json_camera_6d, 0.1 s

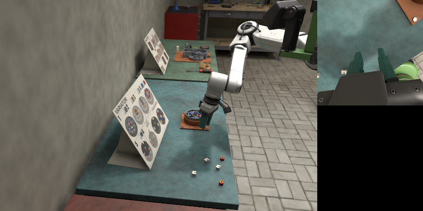R 212 86 1338, -15 83 54, 60 -36 71, 32. Base. Camera 799, 1 -89 -46
{"arm": {"position": [0.212, 0.086, 1.338], "rotation": [-0.785, -0.431, 0.445, 0.602, -0.360, 0.713], "gripper": 0.032}, "base": [0.000, 0.000, 0.000]}

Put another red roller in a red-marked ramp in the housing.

{"arm": {"position": [0.222, 0.114, 1.282], "rotation": [-0.777, -0.468, 0.420, 0.602, -0.361, 0.712], "gripper": 0.032}, "base": [0.000, 0.000, 0.000]}
